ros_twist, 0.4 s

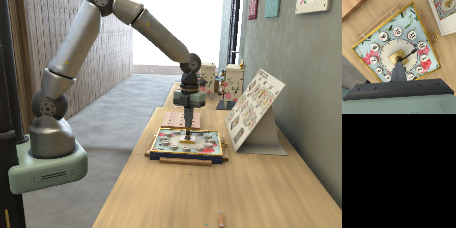R 496 -150 100, 1 0 -100, 46 -89 1, 0. Base. Camera -126 -1064 453, 49 83 -28, 86 -51 3

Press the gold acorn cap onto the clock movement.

twist: {linear: {x: 0.002, y: 0.001, z: 0.047}, angular: {x: 0.00, y: 0.00, z: 0.00}}
gripper: {position: 0.000}
cmd_vel: {linear: {x: 0.000, y: 0.000}, angular: {z: 0.000}}
